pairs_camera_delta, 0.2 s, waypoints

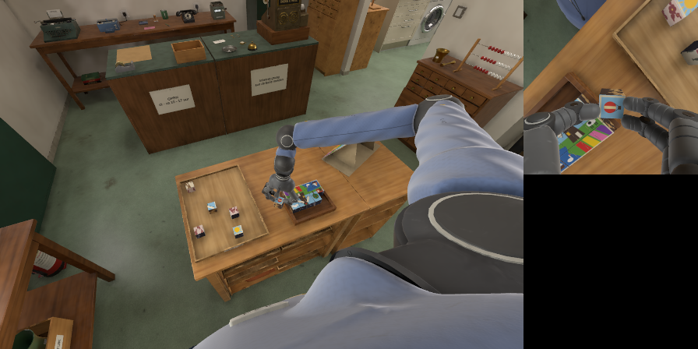R 85 119 1008, 0 63 78, -92 -31 25, 32, tips 0 -27 159, 15 27 160, -15 27 160. Base. Head -28 50. Camera 959, 0 -64 -77

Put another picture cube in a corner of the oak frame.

position x=+45 y=+13 z=-11 rotation rx=-0.6 ry=+13.5 rz=+16.4 grip=-14 thumb thumb_x=+0 thumb_y=+5 thumb_z=-2 index index_x=+0 index_y=-4 index_z=-2 middle middle_x=+0 middle_y=-4 middle_z=-2 | base forward=+0 left=+0 turn_left=+0.0 | head pan=+0.1 tilt=+0.0
